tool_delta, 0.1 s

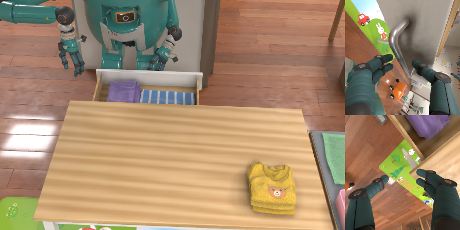R -396 1104 1457, 0 99 -14, 74 -9 -66, 59, tips 0 -39 145, 12 38 146, -12 38 147. L -77 1292 1674, -48 54 -69, -31 -84 -44, 40, tips 0 29 146, 12 -28 146, -12 -28 147. Base. Camera 1993, 1 68 73, 100 -2 0

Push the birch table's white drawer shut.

R500500500500500500501t500500500i500500500m500500500 L500499506500500500499t500500500i500500500m500500500 B500500500
